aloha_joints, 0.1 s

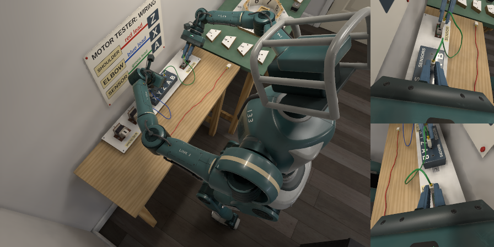R joints 79 47 -95 52 -38 75 -98, 563 -281 74, 1 75 -67, 100 -1 0, 11. L joints 75 3 -81 47 -68 58 -61, 580 -108 84, -2 -71 -71, -100 2 1, 11. Torso joints 363. Base. Camera 88 467 1007, 26 -40 -88, -85 -53 0
[1.308, 0.061, -1.415, 0.818, -1.184, 1.018, -1.060, 0.10, 1.371, 0.823, -1.660, 0.914, -0.661, 1.315, -1.711, 0.10, 0.363, 0.000, 0.000, 0.000]

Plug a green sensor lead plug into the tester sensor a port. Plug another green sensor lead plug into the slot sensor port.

[1.303, 0.047, -1.413, 0.788, -1.182, 1.019, -1.080, 0.00, 1.361, 0.813, -1.657, 0.898, -0.660, 1.309, -1.716, 0.00, 0.363, 0.000, 0.000, 0.000]
